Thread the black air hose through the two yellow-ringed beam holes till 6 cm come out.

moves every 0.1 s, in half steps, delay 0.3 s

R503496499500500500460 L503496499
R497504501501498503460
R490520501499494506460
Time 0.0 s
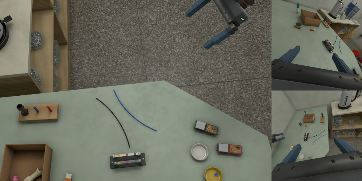C565 R538682382426561471466505594110e660612488 L506739258433550555553480583110e654770240

R478540506497486512460
R465558508496480519460
R458568505497474521471
R453572501497472521500
R455572495499468522500
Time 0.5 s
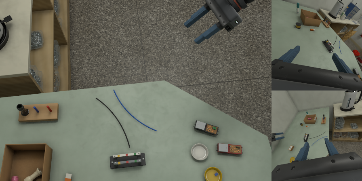C565 R533690383424554463458503590032e657620490 L506739257433550555553480583110e654770240

R458566489500468521500
R458562485501466519500
R459558479501466519500
R461552475502464517500
R460546473504464514500
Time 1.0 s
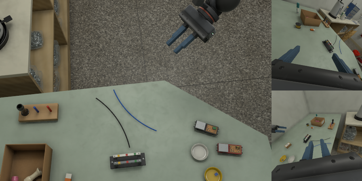C565 R521709382430539441434494575024e647641493 L506739258433550554553480583110e654770240

R462544469506466513500
R464540463507466511500
R464534458510466510500
R465536457512464507500
R466534455515464506500
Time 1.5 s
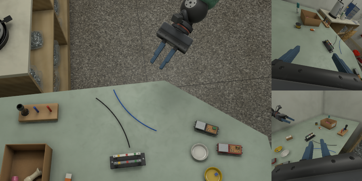C565 R511721375445534424417483552024e635652490 L506739257433551554552480583110e654770240

R465530452516466505500
R466528450520468502500
R466528448522468501500
R465528449525470501500
R466528450526472499500
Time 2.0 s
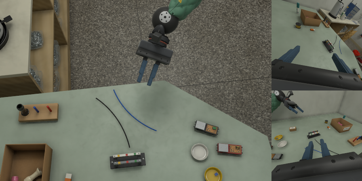C565 R501731363469541414406473521024e616664482 L506739258433551554552480583110e654770240

R468530451527474497500
R471534453530476496500
R474536457533478496500
R477538459533480496500
R482542464534482494500
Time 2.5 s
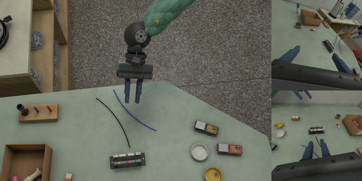C565 R490741349494563422404474486024e594677465 L506739258433550554552480583110e654770240

R482546467535484495500
R487550471537488496500
R492554477538490494500
R498554483536492493500
R504554486535492495500
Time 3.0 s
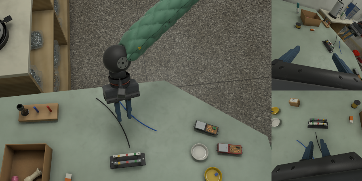C565 R485752341508581442407485466024e580680451 L506739257433550554552480583110e654770240

R506548485524494498500
R508542486512498500500
R509530489
R506514494
R504502498
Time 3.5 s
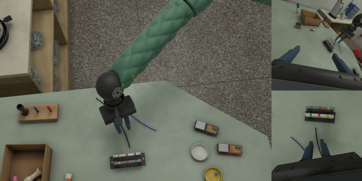C565 R484768336515593467409500458024e569684435 L506739257433550555553480583110e654770240

hold
hold
hold
hold
hold
R503494499
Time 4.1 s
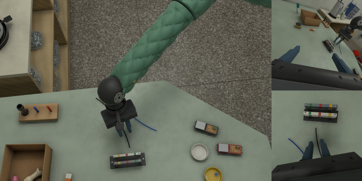C565 R485771335515593468409500458024e569685435 L506739257433550554553480583110e654770240

R505492499
R505492499
hold
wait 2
R503498499
R503502499
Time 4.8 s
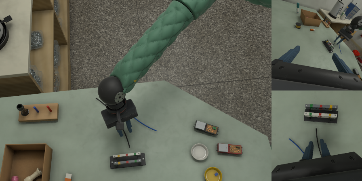C565 R485770335515593468409500459024e569685435 L506739258433550554553480583110e654770240

R503504499
R501504498
R501504498500502500500
R503504499
R502504501
R502502501
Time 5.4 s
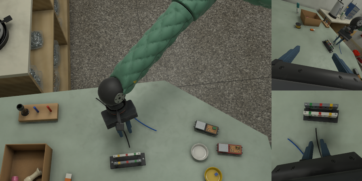C565 R485772335515593467409500459024e569685434 L506739258433550554553480583110e654770240

R503504499
R503504499
R503504499
R503504499
R503504499
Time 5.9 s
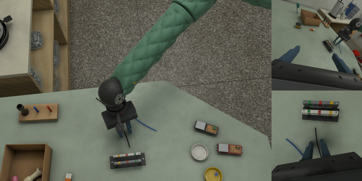C565 R485774335515593467409500459024e569686434 L506739258433550554553480583110e654770240

R503496499
hold
hold
hold
hold
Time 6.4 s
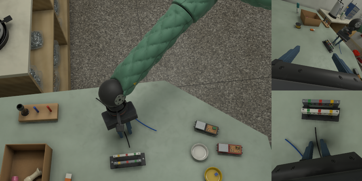C565 R485774335515593467409500459024e569687434 L506739258433550554553480583110e654770240

hold
R503496499500500500476
hold
R503496499502500501500
hold
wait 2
